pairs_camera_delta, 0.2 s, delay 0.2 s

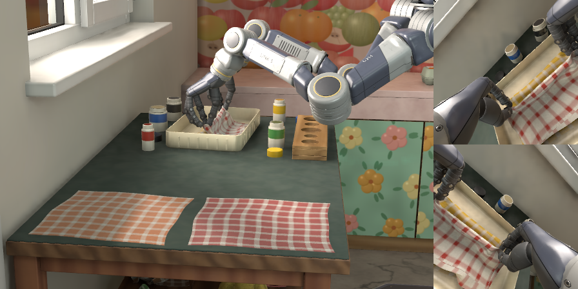R 11 -110 2074, 6 97 26, -99 3 11, 0, tips 16 33 123, 21 48 125, 4 46 125, -13 47 121, -28 49 110. L -31 -61 1891, 5 97 24, 94 3 -34, 5, tips 14 -35 123, 21 -48 125, 4 -63 124, -13 -49 122, -28 -51 109. Base. Camera 1278, 0 -97 -26

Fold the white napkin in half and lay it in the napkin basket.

R: position x=+3 y=-4 z=-2 rotation rx=+0.1 ry=-0.1 rz=+0.3 thumb thumb_x=+0 thumb_y=+12 thumb_z=-4 index index_x=-1 index_y=-8 index_z=-3 middle middle_x=+0 middle_y=-3 middle_z=-2 ring ring_x=+0 ring_y=+1 ring_z=+0 little little_x=+0 little_y=+0 little_z=+0 | L: position x=+2 y=-4 z=-2 grip=-5 thumb thumb_x=+2 thumb_y=-10 thumb_z=-3 index index_x=-1 index_y=+9 index_z=-3 middle middle_x=+0 middle_y=+0 middle_z=+0 ring ring_x=+0 ring_y=+0 ring_z=+0 little little_x=+0 little_y=+0 little_z=+0 | base forward=+0 left=+0 turn_left=+0.0
